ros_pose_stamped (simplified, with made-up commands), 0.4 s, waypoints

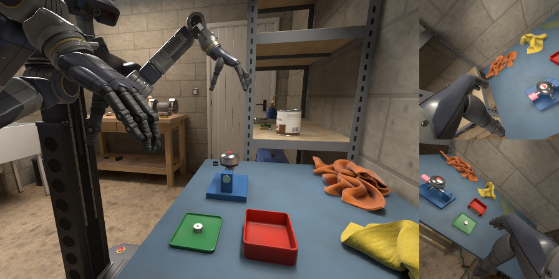R 426 -415 209, -1 1 -100, 100 0 -1, 96, tips 15 -12 123, 21 106 124, 4 106 125, -13 107 122, -28 104 102. L 564 13 310, -1 1 -100, -100 0 1, 96, tips 15 12 123, 21 -106 124, 4 -106 125, -13 -107 122, -28 -104 102. Base. Camera 635 -711 279, -19 96 -21, 98 19 -1
right_pose: {position: {x: 0.4261, y: -0.4150, z: 0.2092}, orientation: {x: -0.707, y: -0.707, z: 0.000, w: 0.007}}
right_gripper: {position: 0.0960}
right_thumb: {thumb_x: 0.0150, thumb_y: -0.0120, thumb_z: 0.1231}
right_index: {index_x: 0.0211, index_y: 0.1056, index_z: 0.1242}
right_middle: {middle_x: 0.0040, middle_y: 0.1063, middle_z: 0.1253}
right_ring: {ring_x: -0.0125, ring_y: 0.1067, ring_z: 0.1216}
right_little: {little_x: -0.0281, little_y: 0.1044, little_z: 0.1022}
left_pose: {position: {x: 0.5636, y: 0.0133, z: 0.3102}, orientation: {x: 0.707, y: -0.707, z: -0.007, w: 0.000}}
left_gripper: {position: 0.0960}
left_thumb: {thumb_x: 0.0151, thumb_y: 0.0120, thumb_z: 0.1231}
left_index: {index_x: 0.0211, index_y: -0.1057, index_z: 0.1242}
left_middle: {middle_x: 0.0040, middle_y: -0.1062, middle_z: 0.1253}
left_ring: {ring_x: -0.0125, ring_y: -0.1069, ring_z: 0.1215}
left_little: {little_x: -0.0281, little_y: -0.1044, little_z: 0.1022}
base: {forward: 0.0000, left: 0.0000, turn_left: 0.000}

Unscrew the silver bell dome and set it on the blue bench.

right_pose: {position: {x: 0.4166, y: -0.4051, z: 0.2171}, orientation: {x: -0.707, y: -0.707, z: 0.000, w: 0.000}}
left_pose: {position: {x: 0.5531, y: 0.0242, z: 0.3156}, orientation: {x: 0.707, y: -0.707, z: 0.000, w: 0.000}}
base: {forward: -0.0003, left: -0.0006, turn_left: -0.004}
